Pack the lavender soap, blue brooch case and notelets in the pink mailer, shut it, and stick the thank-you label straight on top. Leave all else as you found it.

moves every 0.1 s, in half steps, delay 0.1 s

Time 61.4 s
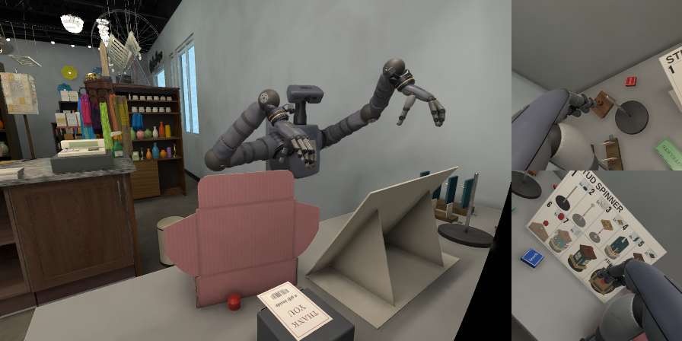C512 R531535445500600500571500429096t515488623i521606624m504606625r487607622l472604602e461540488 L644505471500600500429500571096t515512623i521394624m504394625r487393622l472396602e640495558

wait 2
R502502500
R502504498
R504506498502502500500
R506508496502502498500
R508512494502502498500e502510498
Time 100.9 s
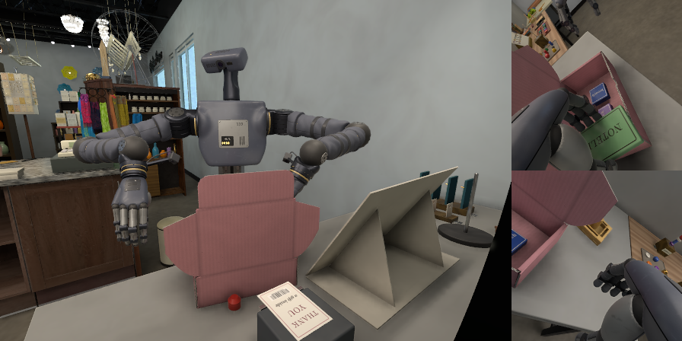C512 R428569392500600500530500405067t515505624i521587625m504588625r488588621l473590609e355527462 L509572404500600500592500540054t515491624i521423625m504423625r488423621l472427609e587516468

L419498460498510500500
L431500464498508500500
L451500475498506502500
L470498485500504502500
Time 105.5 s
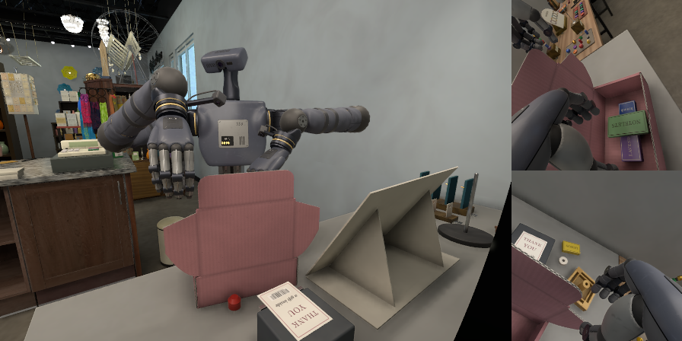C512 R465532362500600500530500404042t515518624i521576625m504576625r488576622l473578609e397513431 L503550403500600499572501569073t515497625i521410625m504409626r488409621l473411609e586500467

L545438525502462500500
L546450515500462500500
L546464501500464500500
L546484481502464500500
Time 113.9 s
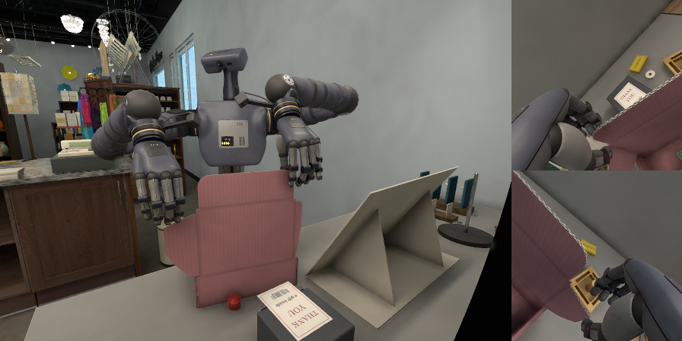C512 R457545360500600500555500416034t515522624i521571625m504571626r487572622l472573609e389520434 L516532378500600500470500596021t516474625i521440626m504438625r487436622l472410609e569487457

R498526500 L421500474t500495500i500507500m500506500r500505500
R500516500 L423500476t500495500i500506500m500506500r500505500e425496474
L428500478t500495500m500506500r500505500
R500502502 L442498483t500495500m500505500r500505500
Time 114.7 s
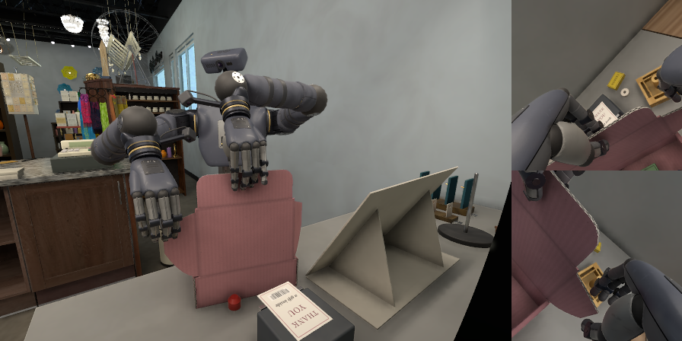C512 R456551360500600500556500417034t515522624i521571625m504571626r487572622l472573609e388523435 L489532370500600500470500595001t515465625i521450626m504449626r487449622l472410609e542487448

R500504502 L498502502t503478491i498512495r501504498
L500504502i498512495r501505498
R498502502 L500506500500498500500l500502500
R496502504 L502508500
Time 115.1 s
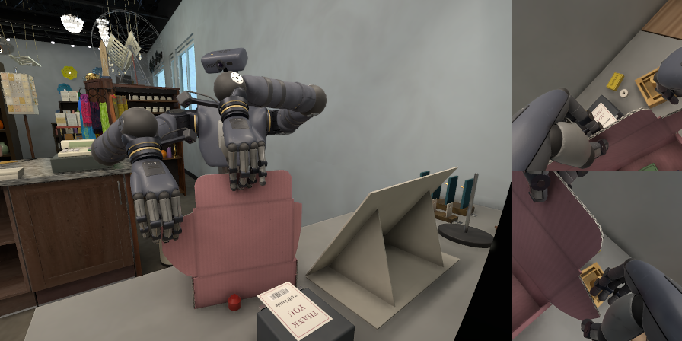C512 R456552360500600500556500417034t515522624i521571625m504571626r487572622l472573609e388523435 L488532370500600500471500596000t514464624i519452625m505450624r487451622l472411609e542487447

R494502510 L502512500
R492502516 L502514500l500502500
R489502524
R491502532 L502514498
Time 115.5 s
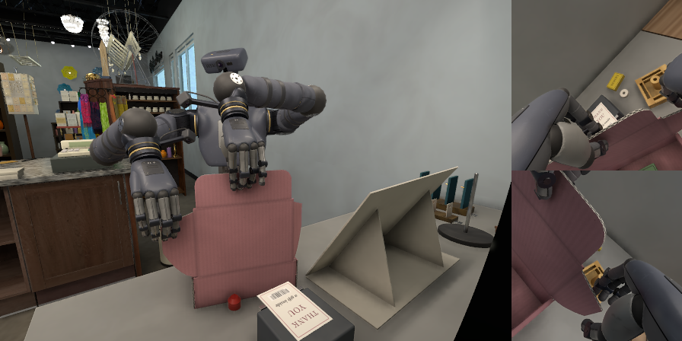C512 R455552363500600500556500417034t515522624i521571625m504571626r487572622l472573609e386524437 L488532370500600500470500595000t514465624i519453625m505451624r487451622l472414609e542488447

R497502536 Lr501505498l500502500
R505502538 L502514498
R513502540
R525500539i501496500 Li501510496l500501500
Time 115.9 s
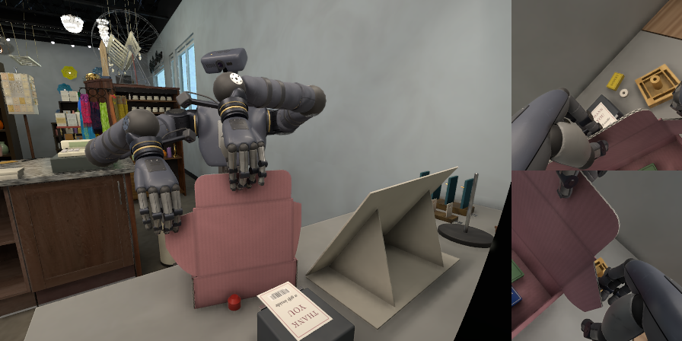C512 R454552370500600499556499417035t515522624i520574626m504571626r487572622l472573609e380525440 L488532370500600500470500595000t514465624i519453624m505451624r487451622l472416609e542488447

R535500535
R539500529i501496499
R540500521i501496499 Lt504478492i497508497m499502500l500501500
R534502513
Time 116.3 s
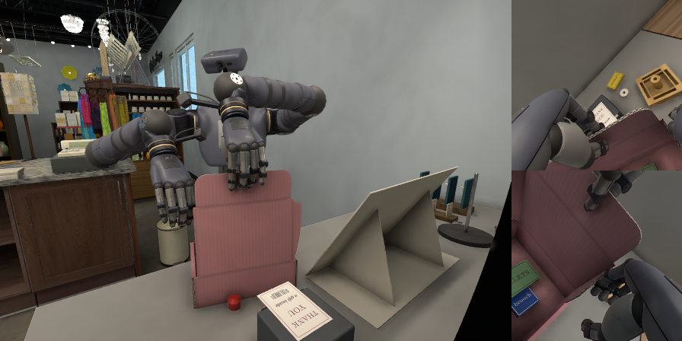C512 R459552378500600500556500417033t515522624i520570625m504571626r487572622l472573609e381526440 L488532370500600500470500595000t514465624i523454624m505451624r487452622l472417609e542488447

R526502505i502501500e512494492
R518502500i501502501 Li499509496m500502499r502505497l500501500
Ri501503501
hold
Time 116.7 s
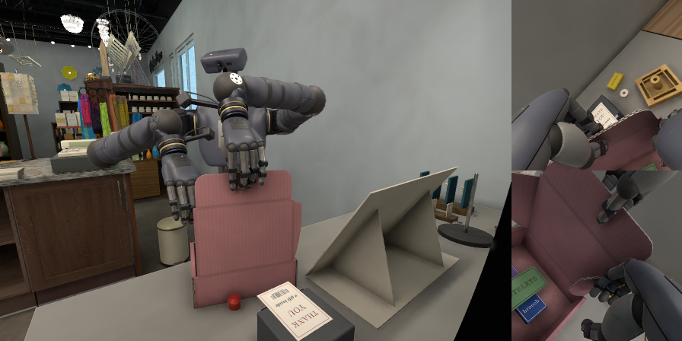C512 R463552380500600499555499417032t515522624i522568625m503570625r487572622l472573609e383526439 L488532370500600500470500595000t514465624i521453624m504451625r487451622l472418609e542488447

Ri500502500m501503500 Li499508497r501504498l501502500
Ri500502500
Rm501504500
R504504496t500494500i500509500m501511500r500507500l500506500
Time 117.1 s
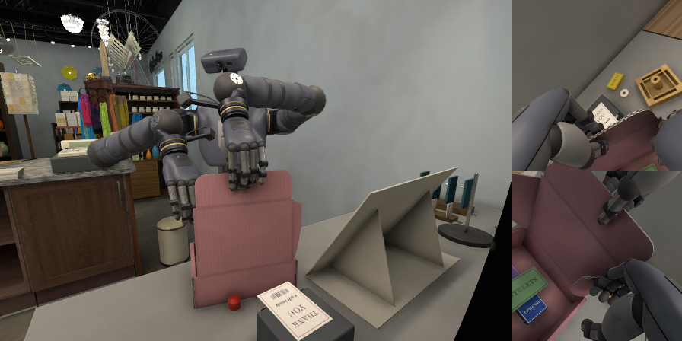C512 R464552380500600499556499417033t515522624i522570625m504569625r487572622l472573609e383526439 L488532370500600500470500595000t514465624i522453625m504451625r488451622l473420609e542488447

R496504496t500492501i499512500m501514500r500508500l500508500
R486500494t500493500i499511499m502514500
R472494487i499507499m501511500
R464486481
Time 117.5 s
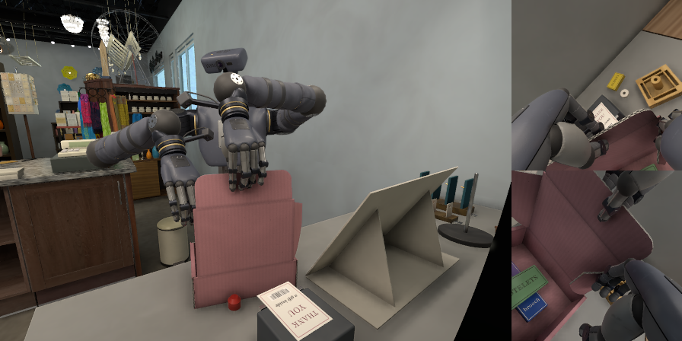C512 R462552380500600499556499417050t515516625i521581625m505580625r487579622l472581609e381526439 L488532370500600500470500595000t515465624i522452625m504451625r488451622l473421609e542488447

R463474475m499498500
R467468471502496498500i500501500m499494500
R475470469502492492500i500497500 L500514498500500500500
R481478468502488486500i500495501 L500514500496502498500
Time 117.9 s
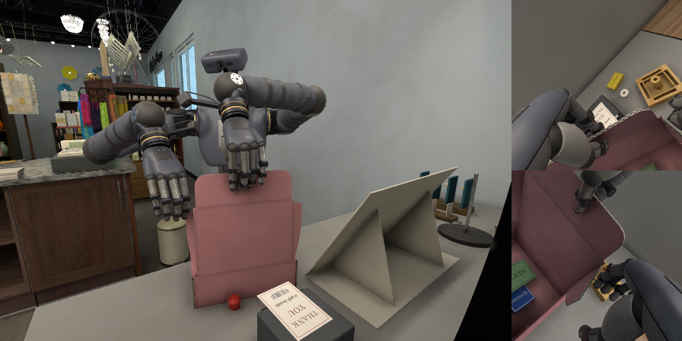C512 R454547376501600500557500418054t515514624i521584625m504583625r487579622l472581609e378523440 L488532370500600500470500595000t515465624i522452625m504451625r488451622l473421609e542488447

R485492466502482482500 L500512500492502496500
R487502466503480478500m500499500 L500512502486504494500t505478492m501503498r500505497l500501500
R487506470505480478500 L500512504478508491500
R489508476504482480500 L498510506472510489500
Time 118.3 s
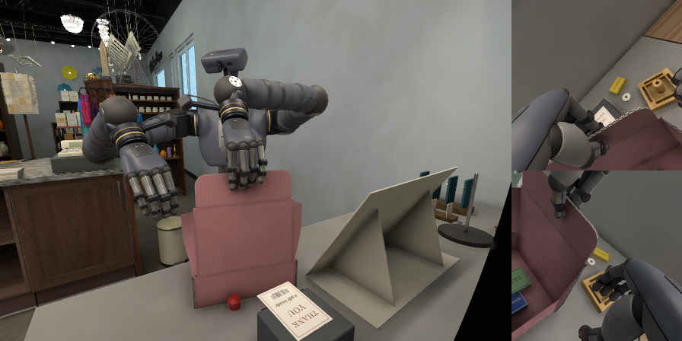C512 R451544369514599503567493426050t515514624i521580626m504580625r487579622l472581609e378524441 L488532370502600493472508596000t515464624i522452625m504451625r488451622l473421609e544487448

R492508482500488486500 L498510506470510487500e520492506
R496506488500492492500 L498510508468510487500t504480492i498511495l500501500e518492506
R498502494 L498512510466508487500e516498504
L498512510466506489500
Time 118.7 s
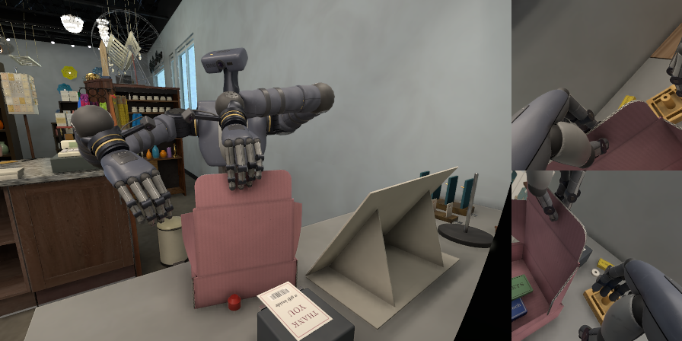C512 R449545365525597507573486433050t515514624i521579626m504579625r487579622l472581609e379527441 L488532371509595470481531593000t516463624i522450626m504450625r487451622l473422609e549486449

R500502498 L496514510466504489500t503481493i497514494m500504498r502505497l500501500
L496516510464502487500
L496518510464500487500
L496520510464500489500e480516492
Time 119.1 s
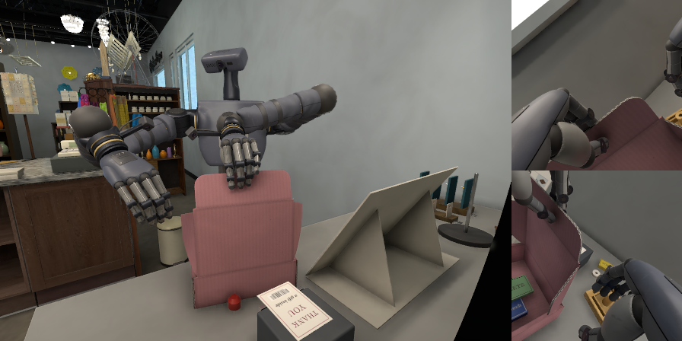C512 R449545365525597507573486433050t515514624i521579626m504579625r487579622l472581609e380526441 L488533373515583446488556582000t516463624i522449626m504450625r488451621l473423609e550487449

L496522510464500489500
L496526510464500489500
L496530510464500487500e486560488
L496536510464500487500e494578490
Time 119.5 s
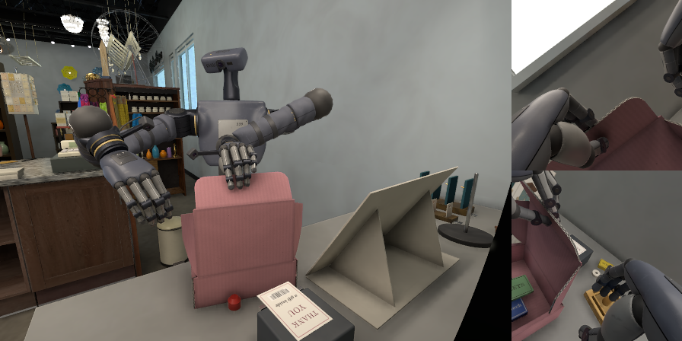C512 R449545365525597507573486433050t515514624i521579626m504579625r487579622l472581609e380526441 L487534375520564426493577564000t516462624i522449626m504450625r488451621l473423609e547491448

R500502496 L498544510466500489500t503483494i497516493m501505497r501504498l500501500e488582492
Re500498500 L498550508472500491500e488576496
L498548504478500493500e490570500
L496542500486500496500e492560502
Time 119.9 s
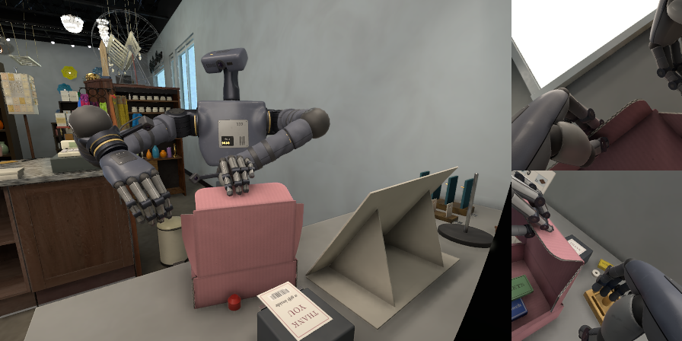C512 R449545365525597507573486433050t515514624i521579626m504579625r487579622l472581609e380526440 L487540377524541412499591542000t517462624i525449626m505450624r488452621l472423609e545506446

L496534498494500498500e498546504
L496530498500500498500t501481492r500501499l500501500e502530504
Lt500480492i494515494r499500500
hold
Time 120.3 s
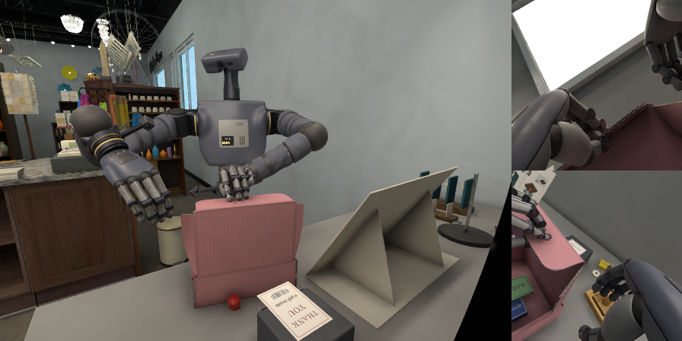C512 R450545365525597507573486433050t515514624i521579626m504579625r487579622l472581609e380526440 L487543378525532409500594533000t518463624i526448626m505449625r488452621l472424609e544515447

L498522494
hold
Lr501503499l500501500
hold
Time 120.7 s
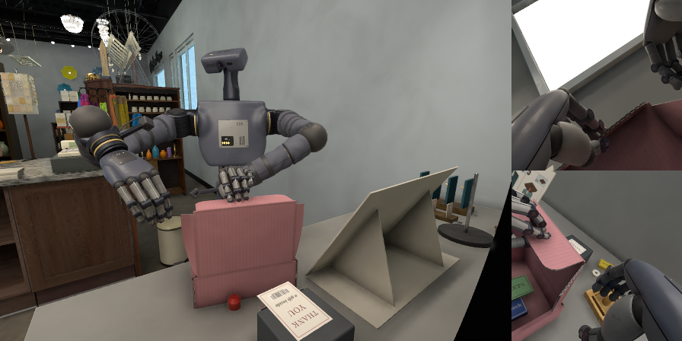C512 R449545365525597507573486433050t515514624i521579626m504579625r487579622l472581609e380526440 L486544378525532409501594533000t516462624i522447627m505447625r487451621l472424609e544516447

R500504492
hold
R500504494
hold
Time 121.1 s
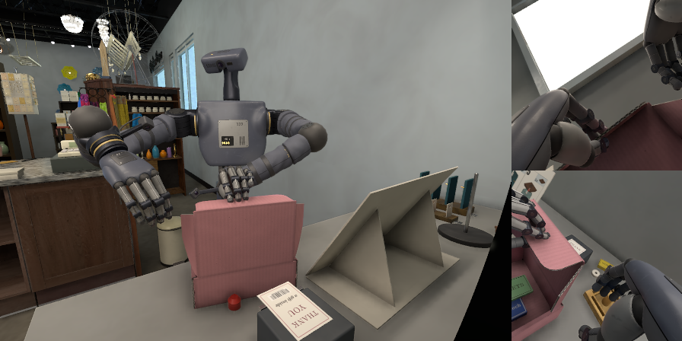C512 R449545365525597507573486433050t515514624i521579626m504579625r487579622l472581609e380526440 L486544378525531408501594533000t516462624i522447627m505447625r488451622l472425609e544516447

hold
L500514496510500502500t501488496i498511496m500505498r500502499l500501500
L500510496514500504500t500497499i500502499m500501499r500501500l500501500e512514504
L500502496520498508500t500501500i500499500m500499500r500499500l500499500e518518506
L500494496524496515500t500502500i500497501m500497500r500497500l500496500
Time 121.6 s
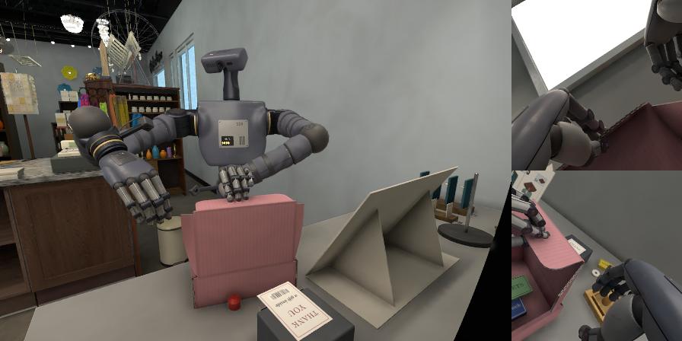C512 R449545365525597507573486433050t515514624i521579626m504579625r487579622l472581609e380526440 L486543378525536410499593537002t516464624i522446627m504447625r487450622l472426609e546517447

L502486496528494517500t500502499i500496500m500496500r500496500l500495500
L504478498532494517500t500504500i500493500m500493500r500493501l500494500
L510474498534496515500t500514500i500483498m500488499r500483500l500488500
L516476498534498513500t499521501i500473496m500484500r501473499l501486498
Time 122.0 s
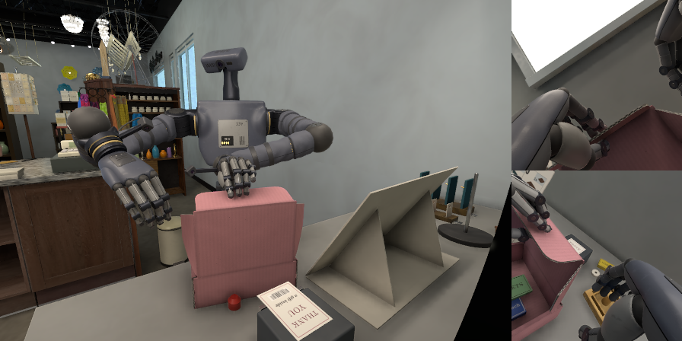C512 R449545364525597507573486433050t515514624i521579626m504579625r487579622l472581609e380526440 L486540378522557421486582556011t516467624i522442628m504441625r487443623l472419609e549516448

R502500500 L532476503532498511500i499474494m500487500r501481499l501490498e540474509
L548478509532500511500t499508500i499488498m500488500r500490499l500495498e550468513
R504502498 L566482518530500509500t500502500i499500501l499498499
R508504494 L581484524528500509500l500501501
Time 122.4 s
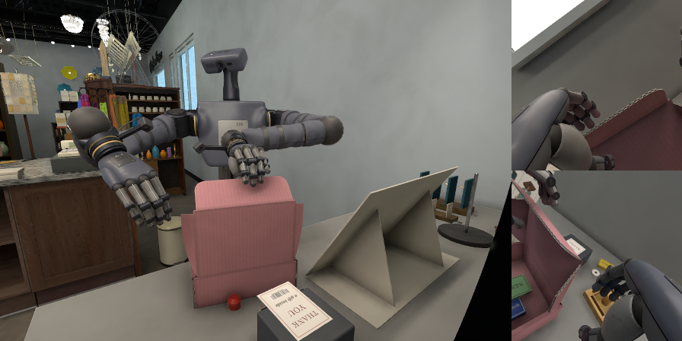C512 R449546364525597507573486433050t515514624i521579626m504579625r487579622l472581609e380527440 L495536380517577438479564574051t515486624i521416624m504423625r488421621l473407608e557510449

R514506490 L593486526526500509500i500503501l500502501e587484544
R520510488 L597490526526502507500l499502500e589478552
R524512491 L588494522524508507500l499503500e583482556
R524512493 L572500516522512509500l500504500
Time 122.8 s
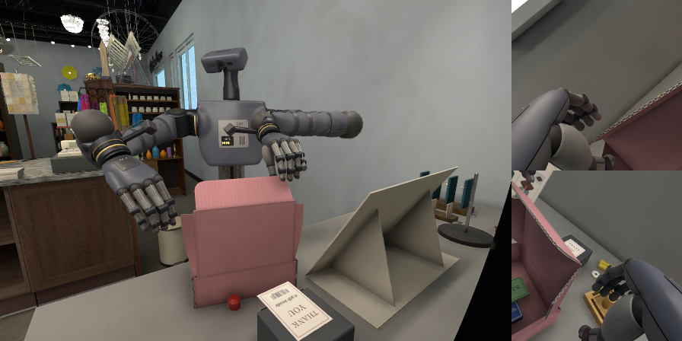C512 R453548362524597507573486433050t515514624i521579626m504579625r487579622l472581609e383526439 L515534386512588455478547585050t515486625i521420625m504421625r487421621l472411609e576506459

R520508496 L556504505520518508500l500506500
R514506500 L540508499518526508500
R508504502 L530510495516530510500l500504500
L526512493516532512500
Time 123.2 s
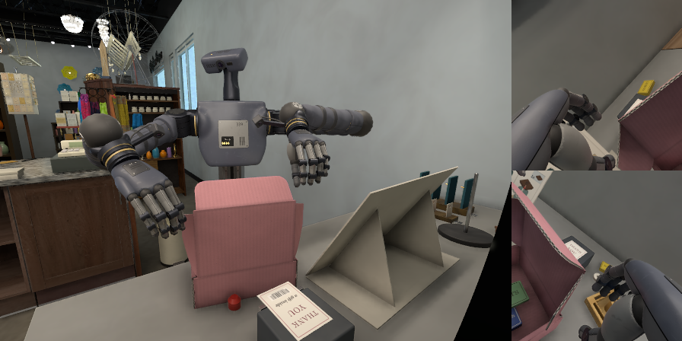C512 R457549361525597507573486433050t515514624i521579626m504579625r487579622l472581609e386527437 L526535387499595467490532594050t515486625i521420625m504421625r487421621l472417609e590506470

L524514491516532512500
L524514489516532510500
L524516489514532510500
L520516490512530512500
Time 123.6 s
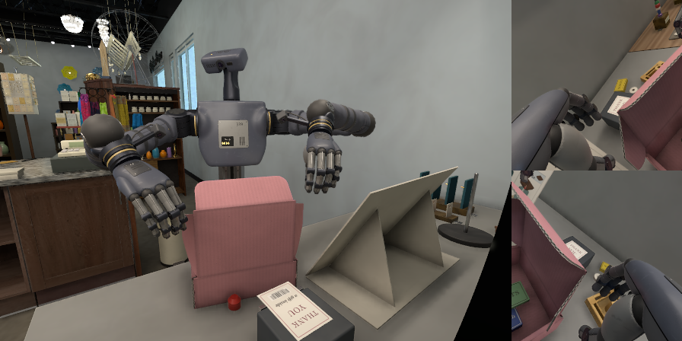C512 R457549361525597507573486433050t515514624i521579626m504579625r487579622l472581609e386528437 L530538385484597481512521597050t515486625i521420625m504421625r487421621l472418609e595506477

L512522490510524510500e500504500
L504530488508518506500
L496536490506512504500
L490534490504506502500
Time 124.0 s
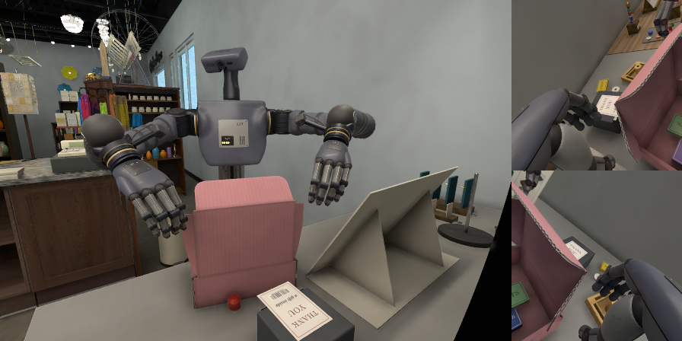C512 R457549361525597507573486433050t515514624i521579626m504579625r487579622l472581609e386527438 L532544383476597492527515595050t515486625i521420625m504421625r487421621l472418609e596508477

R500500500 L490526492
L492518496
L496508500
hold
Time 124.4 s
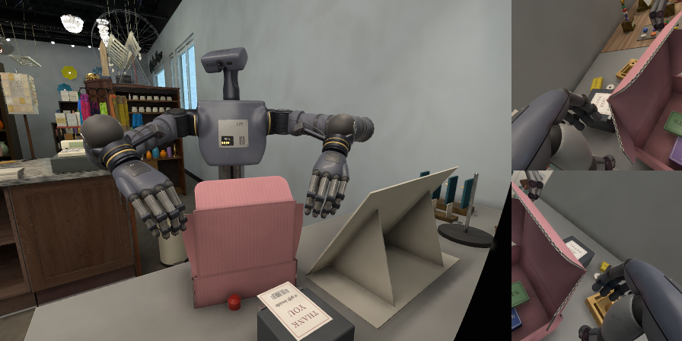C512 R457549361525597507573486433050t515514624i521579626m504579625r487579622l472581609e386527438 L531549382475597493528514595050t515486625i521420625m504421625r487421621l472418609e594511475

hold
L500500500
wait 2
R500498502
R500498504 L500498502
R500498504
hold
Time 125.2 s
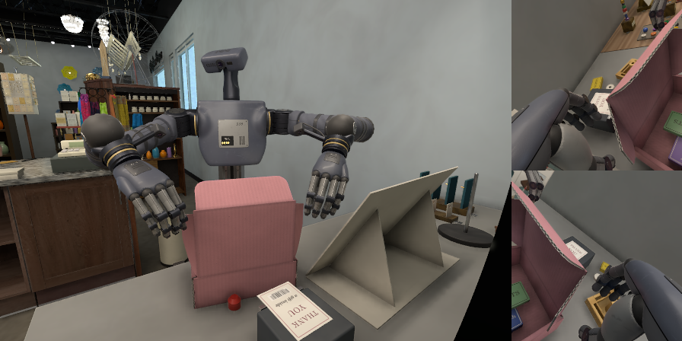C512 R457549362525597507573486433050t515514624i521579626m504579625r487579622l472581609e386527438 L530549382475597493528514595050t515486625i521420625m504421625r487421621l472418609e594511475

hold
R504500502 L498500500
R508500504 L496500500
R516500508 L492500500
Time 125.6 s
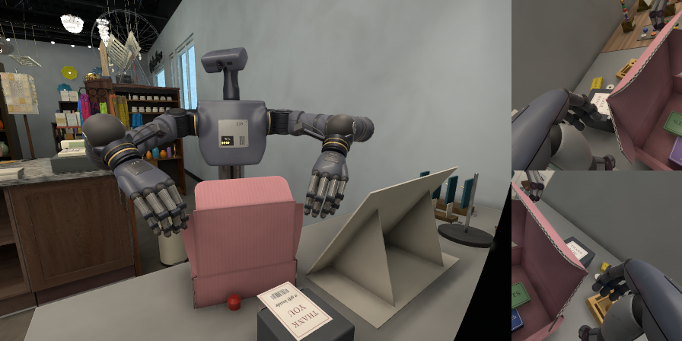C512 R458549362525597507573486433050t515514624i521579626m504579625r487579622l472581609e386527438 L530549382475597493528514595050t515486625i521420625m504421625r487421621l472418609e594511475

R524500511 L488500500
R528500511 L482500498
R528500511 L476500495
R526500509 L472500495500502500500
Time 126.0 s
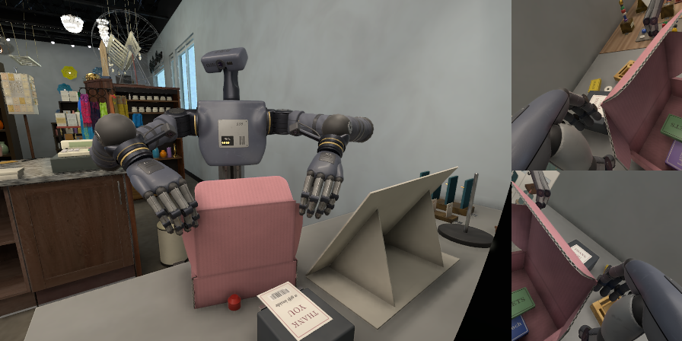C512 R463549364524597507573486433050t515514624i521579626m504579625r487579622l472581609e387528437 L527549382475597493528514595050t515486625i521420625m504421625r487421621l472418609e593511474

R524500509 L468500493
R522500509 L466500491
R522500509 L466498491
R522500507t501501501 L468498493
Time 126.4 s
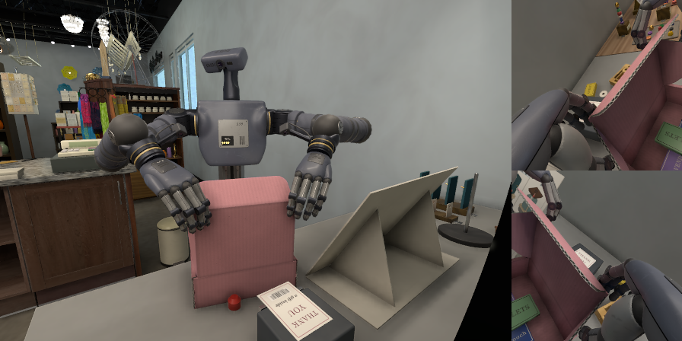C512 R468549366525597507573486433051t514514624i521579626m504579625r487579622l472581609e389529437 L520549380475597494529514595051t514487625i521420625m504421625r487421621l472418609e589511470

R520500506 L470500495t502498499e486492486
R514500510e498498500 L476502499
R508502514t502502500e490498504 L480502508t502494499i500503500m500501500r500505500l500505500
R500504520500502498500 L484504516t502489500i500505500m500502500
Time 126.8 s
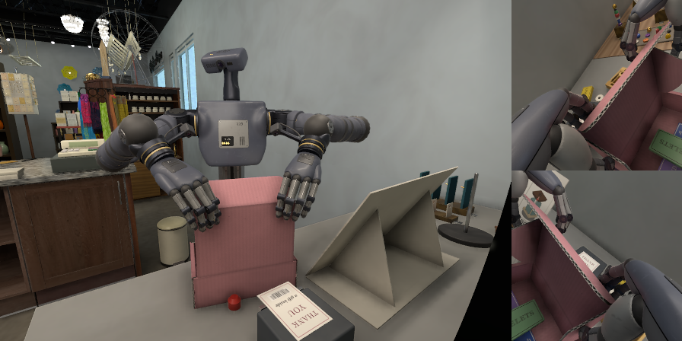C512 R472549368524597507573486433051t514514625i521579626m504579625r487579622l472581609e390529436 L514550379475597494529514595052t514487624i521420625m504421625r487421621l472419609e586510467

R495508526 L489506524t502491500
R493510530 L491510530m500502500r500503500l500503500
R491512530t503501500 L491514532t501497500i500504500m500502500r500503500l500503500
R491516530 L491518530t501499500i500503500
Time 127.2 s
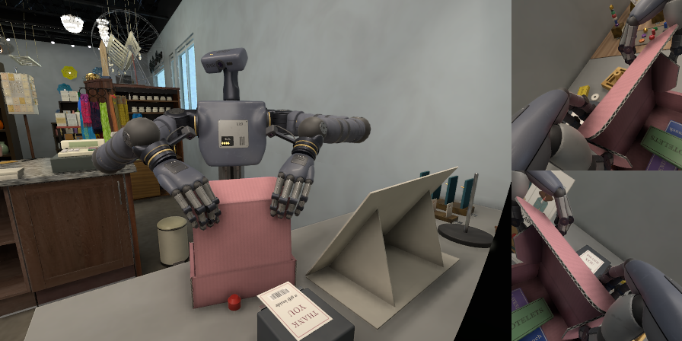C512 R471551374525597507572486433050t514514625i521579626m504579625r487579622l472581609e386530438 L512551385475597493529514595045t514482624i521422625m504423625r487426621l472424609e588511468

R491518528 L491520528t501500500
R493520526 L491522528i500502500m500499500
R493522522 L493526526t501500500
R494526520t501502499 L495530522
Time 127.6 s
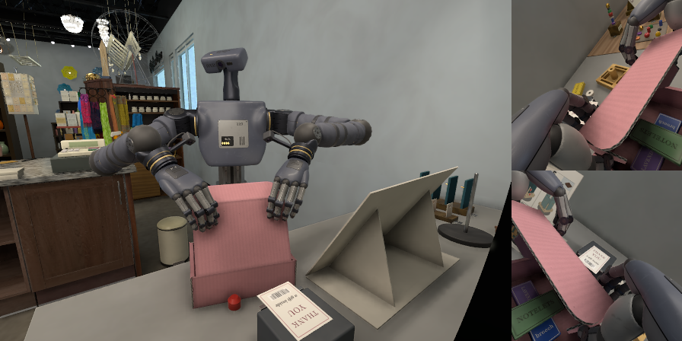C512 R469555379525596506572485433050t516514625i521579626m504579625r487579622l472581609e381533442 L511555391475597493529514595046t514483624i521421625m504424625r487428621l472426609e590513471

R492530516 L496532518t501500500
R492532512 L498536514
R494532508i501499500 L502536510
R494530506t500502500 L504534508
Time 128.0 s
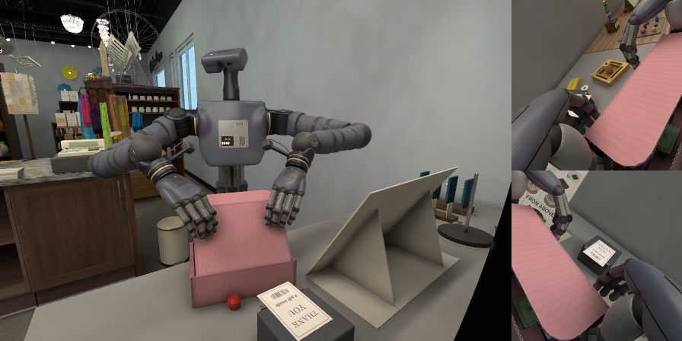C512 R467562383525596507572485433050t516514624i521580626m504579625r487579622l472581609e378536445 L510562394475596493529515595049t514486624i521421625m504423625r487428621l472426609e591516473

R496526504 L504530506
R498520502 L502522504
R498512500 L502516502
R498506498t500503500 L502512500
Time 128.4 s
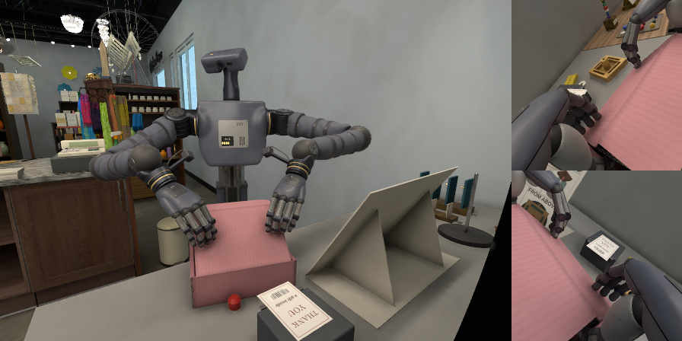C512 R467567384526596507573485433051t516514624i522580626m504579625r487579622l472581609e377538447 L510566396475596493529515595049t514486624i521421625m504423625r487428621l472426609e592519474

R500504498 L502508498
hold
Ri499498499
Rt500499500i499502499m500503500r500503500l500503500 Lt501498500i500502500
R498500498t500499501 L506504500t500499500i500501500
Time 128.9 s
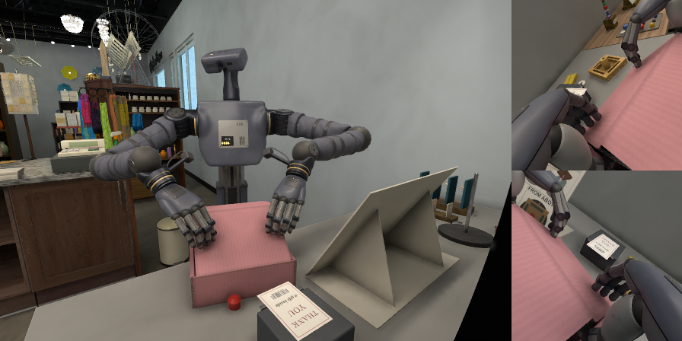C512 R466567384525596507572486433050t515514624i521579625m504579625r487580622l472581609e377539447 L510567396475596493529515595050t514486624i521421625m504423625r487428621l472426609e592520474

R494500498t500498501i500503500l500503500 L510502500t500501500i500499500m500499500r500499500l500499500e506490504
R490500496 L518494502502496498500t500502500i500498500m500498500r500497500l500497500
R490500498t501500500 L524482507500494498500t501503500i500497500m500497500r500496500l500496500
R490500500i500500501 L522464511500488496500
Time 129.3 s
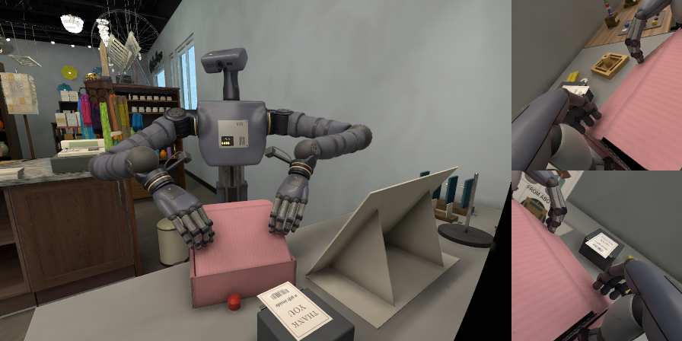C512 R465567383525596507572486433056t514512625i521583625m504582625r487582622l472585609e376539448 L513566396475597493528514595053t513488624i522418626m504421625r487426621l472424609e593518475

R494500500 L516448514502482492500i500499500m500498500r500497500l500497500
R496500500 L502438518502478490500t501500500m500498500r500493500l500493500
Ri500497500 L483436522502472490500i500501500
Rt500499500 L464446519504468488500t501499500l501496500
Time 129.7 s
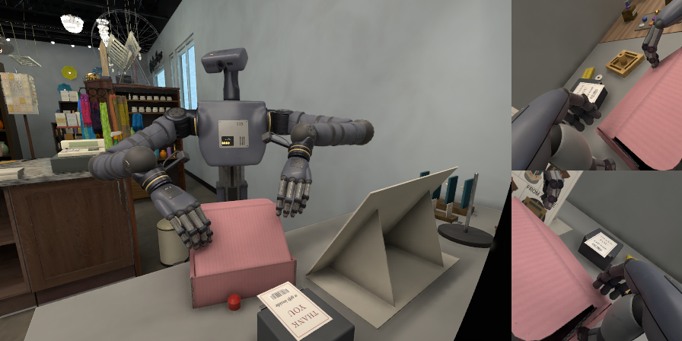C512 R464567383525596507573485433056t515512625i521584626m504582625r487582622l472585609e376538448 L515554400482598491514512598057t514490624i522417626m504418625r487420621l472418609e594514476

Ri500496500 L448460515504468486500e443462437
L434476510502468486500
Ri500496500 L426492508502468486500
L428502504504470488500
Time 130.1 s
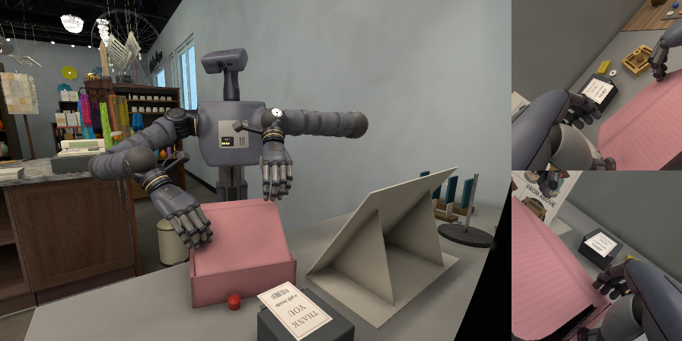C512 R464567383525596507572485433057t515511625i521584626m504582625r487582622l472585609e376539448 L504547403494599490490510599056t515489624i522418626m504418625r487418621l473415609e583507464

R498500498500498502500i500495500 L434508500504476490500
R498496494498494504500 L444514499502484492500
R500492490496488504500i500495499 L454520495500492496500
R504490482492482506500 L468522495
